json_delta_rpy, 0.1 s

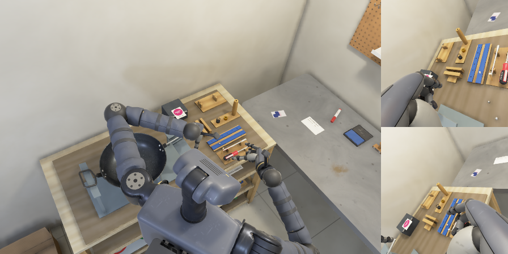R 515 -4 301, 7 92 -39, 97 -16 -19, 72, tips 15 -12 123, 16 106 124, 6 44 75, -10 40 66, -21 39 59. L 490 202 276, 0 0 -100, -95 -30 0, 71, tips 15 12 123, 15 -106 124, 7 -43 74, -10 -40 66, -21 -39 60. Base. Camera -306 -163 1478, 55 28 -78, 48 -88 2

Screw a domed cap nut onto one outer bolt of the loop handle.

{"right": {"position": {"x": 0.1, "y": 0.8, "z": 0.8}}, "base": {"forward": 0.0, "left": 0.0, "turn_left": -1.4}}
